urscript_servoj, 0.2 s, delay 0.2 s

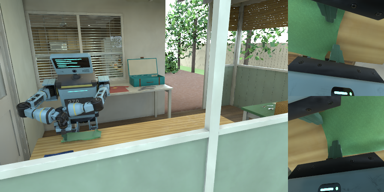R joints 102 30 -94 100 88 -86 -109, 435 -112 815, -21 0 -98, 1 100 0, 0. L joints 102 -11 -100 91 68 -85 104, 357 -143 814, 14 0 -99, 0 -100 0, 0. Torso joints 414. Base. Camera 1955 144 1547, -93 25 -26, 27 96 -2
servoj([1.7792, 0.5160, -1.6381, 1.7426, 1.5289, -1.4946, -1.9071]) # right
rq_move(255) # right
servoj([1.7728, -0.1893, -1.7369, 1.5864, 1.1826, -1.4922, 1.8191]) # left
rq_move(255) # left
set_torso([0.414])
set_base([0.000, 0.000, 0.0000])

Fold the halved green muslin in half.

servoj([1.7801, 0.5055, -1.6337, 1.7027, 1.5324, -1.4983, -1.9370]) # right
servoj([1.7706, -0.1889, -1.7398, 1.5846, 1.1815, -1.4900, 1.8186]) # left
